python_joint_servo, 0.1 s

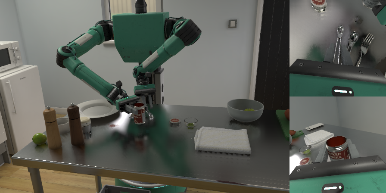R joints 77 13 -114 83 -57 -33 -38, 685 150 99, 61 79 -5, 80 -61 -1, 48. L joints 95 14 -133 125 43 -92 -27, 481 132 33, 62 33 -71, 47 -88 0, 20. Torso joints 726. Camera 1743 466 549, -91 -25 -33, -25 97 -4
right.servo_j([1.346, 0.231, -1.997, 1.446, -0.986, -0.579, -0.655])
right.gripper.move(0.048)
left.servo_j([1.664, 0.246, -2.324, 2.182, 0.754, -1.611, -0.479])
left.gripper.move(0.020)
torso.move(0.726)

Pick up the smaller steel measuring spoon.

right.servo_j([1.346, 0.231, -1.997, 1.447, -0.986, -0.579, -0.656])
right.gripper.move(0.038)
left.servo_j([1.662, 0.242, -2.329, 2.180, 0.746, -1.614, -0.476])
